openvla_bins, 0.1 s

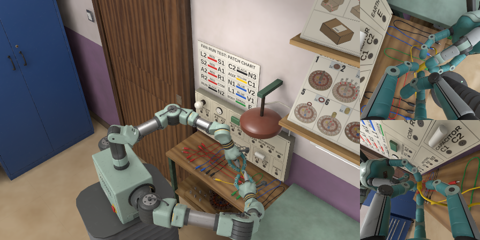R 325 283 1834, -8 -58 81, 7 80 59, 29, tips 0 -23 146, 19 11 147, -19 11 147. L 318 258 1853, 45 83 34, -4 39 -92, 18, tips 0 -27 101, 11 -4 145, -11 -4 144. Base. Camera 1551, -7 -77 -63

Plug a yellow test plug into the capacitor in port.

128 127 129 127 128 126 36 128 129 128 127 128 128 129 128 128 128 128 128 128 128 128 6 128 128 128 128 128 128 128 128 128 128 128 128
